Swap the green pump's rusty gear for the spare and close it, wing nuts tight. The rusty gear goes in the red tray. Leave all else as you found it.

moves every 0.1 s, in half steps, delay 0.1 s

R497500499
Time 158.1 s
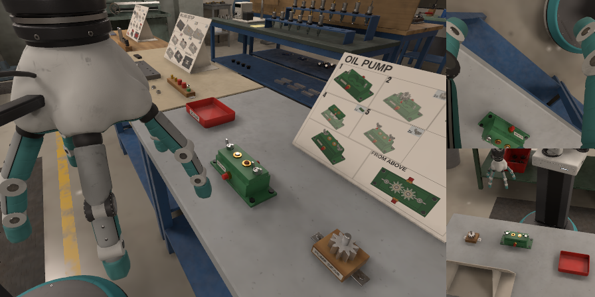C535 R468545301500600500470500595158t500410647i585472647m553573647r447573647l415472647e383422316

Ri502499499l498499499
Ri510497495l490497495
Ri519494489l481494489
Ri518494489l482494489
Ri516495489l484495489
Ri512496490l488496490
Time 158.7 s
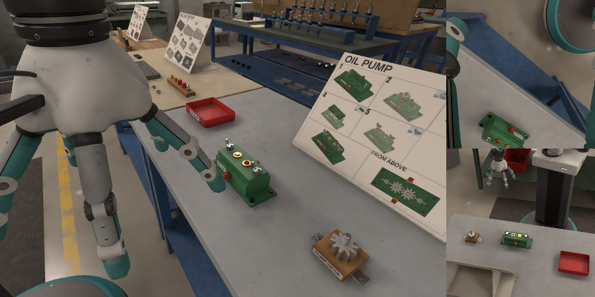C535 R468544301500600500470500595158t500410647i603467637m553573647r447573647l397467637e383422316

hold
Ri505499496l495499496
hold
R499500498500518500500t500504500i501500500m498497500r502497500l499500500
R499500498500548500500t500507500m496494500r504494500
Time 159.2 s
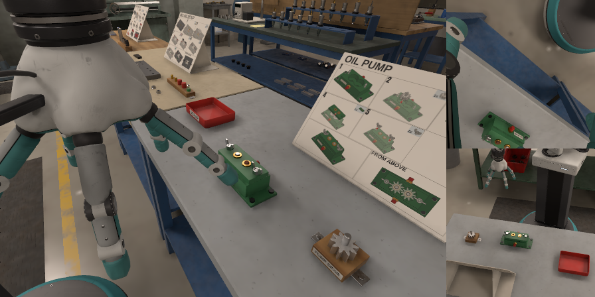C535 R468544301500600500471500596158t500410647i613464629m553573647r447573647l387464629e383422316

R500502500500568500500t500510500m494492500r506492500
R500502500500572500500t500511500m494491500r506491500
R499500498500554500500t500509500m494491500r506491500
R497500499501526497500t500507500m494491500r506491500
R497500499t500505500m493491500r507491500
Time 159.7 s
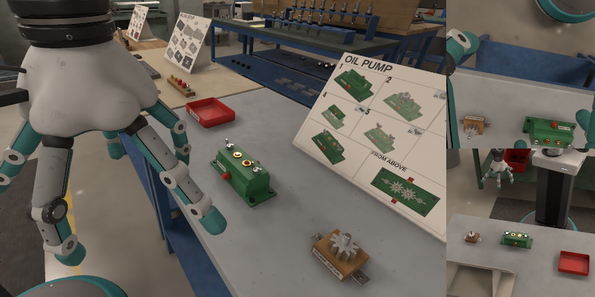C535 R468545301500600500523500597134t500425647i613464629m544560647r456560647l387464629e384422316

R497500499500500500500t500505500m493491500r507491500
Rt500506500m493491500r507491500
Rt500507500m493491500r507491500
Rt500508500m493491500r507491500
Rt500508500m493491500r507491500 B505499500
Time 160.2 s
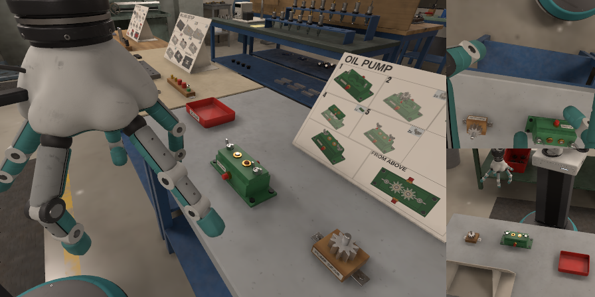C535 R468545301500600500524500597106t500434647i613464629m534547647r466547647l387464629e384422316

Rt500509500m493491500r507491500 B516497500
Rt500509500m493490500r507490500 B528495500
Rt500509500m493490500r507490500 B536494500
Rt500509500m493490500r507490500 B537494500
Rt500510500m493490500r507490500 B532495500
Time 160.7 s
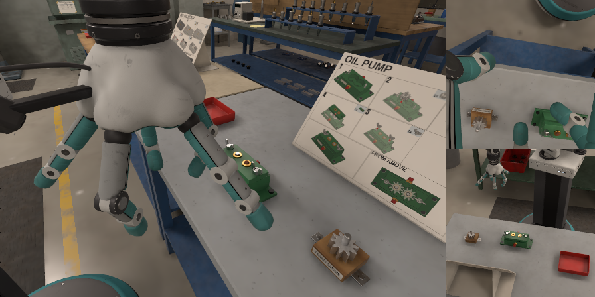C535 R481545303500600500524500597074t500447647i613464629m524534647r476534647l387464629e394423317

Rt500511500m496495500r504495500 B521496500
Rt500511499m496495499r504495499
Rt500511499m498496499r502496499
Rt500511500
Rt500503499m498496499r502496499
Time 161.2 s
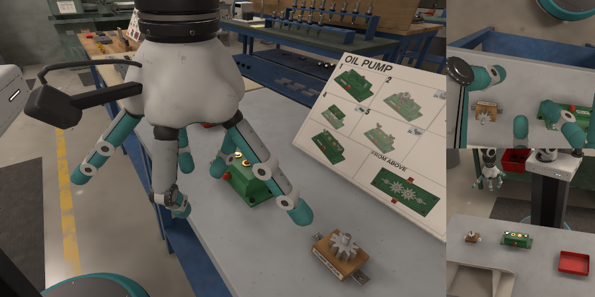C535 R487544304500600500524500597049t500464646i613464629m518525646r482525646l387464629e403422319

Rt500500501m500501500r500501500
Rt500501500m499500500r501500500
Rt500502500m499499500r501499500
Rt500511496i498500502m494492497r506492497l502500502
Rt500502500i500499500m500500501r500500501l500499500
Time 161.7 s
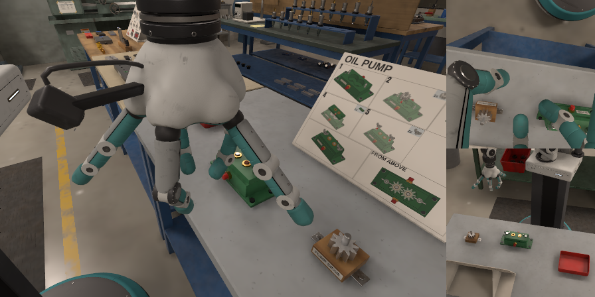C535 R488545304500600500524500597044t500468646i613464629m517523646r483523646l387464629e403422319

Rt500502500i499500500m499499500r501499500
R501504506t500498502i501500499m503504502r497504502l499500499
R513514529
R527524556i504499496
R539532579i503499497m501501500r499501500
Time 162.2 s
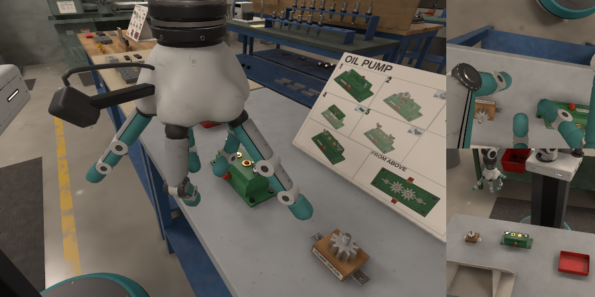C535 R490546308500600500524500597041t500471647i611464631m517523647r483523647l388464630e405423319

R545538592
R547540595i503499497l498499498
R547540595
R547540595
R547540595l499500499
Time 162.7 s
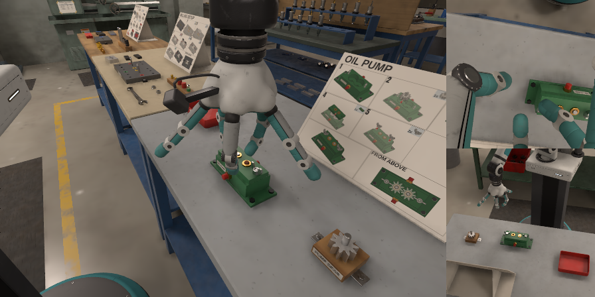C535 R503557333500600499524501597042t500471647i612464630m517523647r483523647l388463629e419429326

R547538595
R547540591
R540544581
R532546563
R519546538
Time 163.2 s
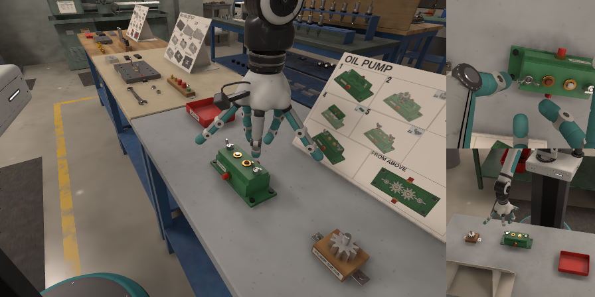C535 R515568357500600499524501597042t500471647i612464630m517523647r483523647l389464631e434439337

R509540518l498499498
R501522506
hold
Rl499500499
hold
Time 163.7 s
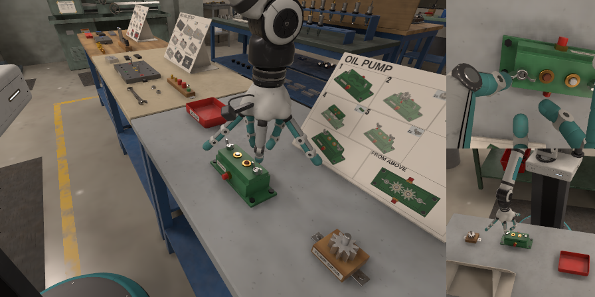C535 R517574362500600500524500597042t500471647i612464630m517523647r483524647l387463629e439445340

hold
hold
R497500495
Rl498499498
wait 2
R483528515l499500499
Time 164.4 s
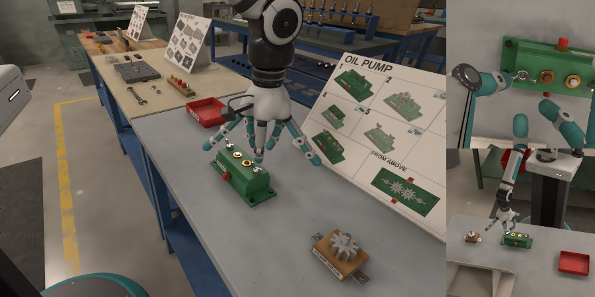C535 R517574361500600500524500597042t500471647i612464630m517523647r483523647l388464630e439445340

R470556531
R475560525
R493544507
R506522491
R514506484
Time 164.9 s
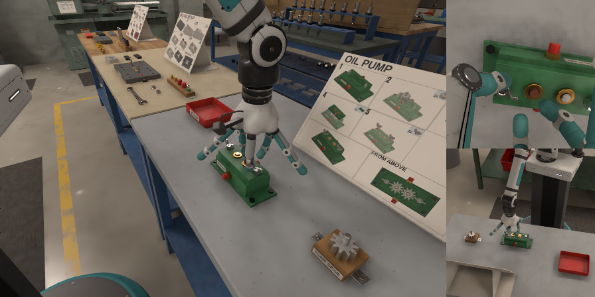C535 R513585366500600500524500597042t500471647i612464630m517523647r483523647l388464630e442449343

R525498487
R532500494500498500500
R532502511
R530500526
R515498535
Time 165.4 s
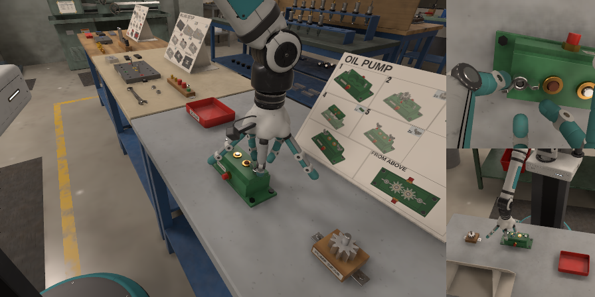C535 R520586365500600500523500597044t500469647i612464630m517524647r483523647l388464630e446453343

R500498538t500503499
R479498531
R463500520t500505498
R455500504500498500500t500505498
R455500488
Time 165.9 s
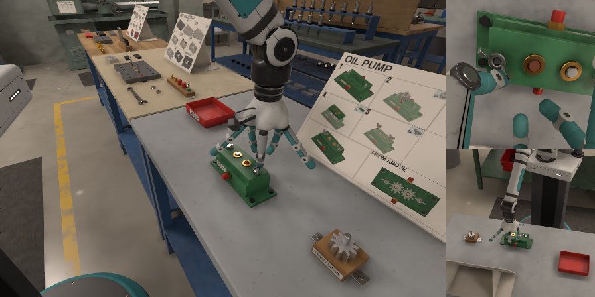C535 R519586373500600500523500597044t500469647i612464630m517524647r483523647l388464630e445454347

R463502471
R478502460t500498501
R497502457t500496502
R514500461t500495502
R529500475t500494503
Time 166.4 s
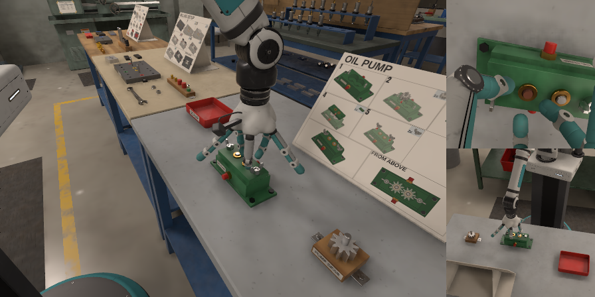C535 R513586367500600499522501598039t500476644i612464630m517524647r483523647l388464630e442450344

R537500491t500494502
R537500507500498500500
R533500522
R517500534502498499500
R500500538
